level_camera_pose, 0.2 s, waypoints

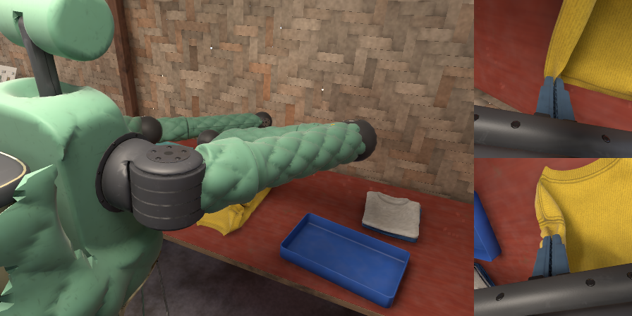R -28 751 1068, 32 93 -17, -82 36 43, 1. L 186 806 1379, 37 91 -19, -80 41 43, 2. Base. Camera 1644, 0 49 87, 100 0 0
R493688517532593483418536543001 L547701595537591481420541543002 B500500500

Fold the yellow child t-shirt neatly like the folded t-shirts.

R490690519536592482419540543000 L545702595538590479420544542001
